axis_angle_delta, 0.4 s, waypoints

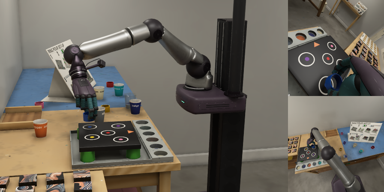R 600 363 946, -1 0 -100, -26 96 0, 36, tips 15 21 124, 24 71 125, 6 72 125, -10 42 56, -22 42 51. Base. Camera 686 1822 1399, -19 -95 -25, -98 19 1

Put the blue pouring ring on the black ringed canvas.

position: -0.1 -0.1 -0.9; rotation: 0.65 -0.76 -0.06 1.1; gripper: 2.1; thumb: 0.1 1.0 -0.2; index: -0.1 -0.4 -0.1; middle: 0.0 -0.6 -0.1; ring: 0.0 0.0 0.0; little: 0.1 0.0 0.0
base: 0.0 0.0 0.0
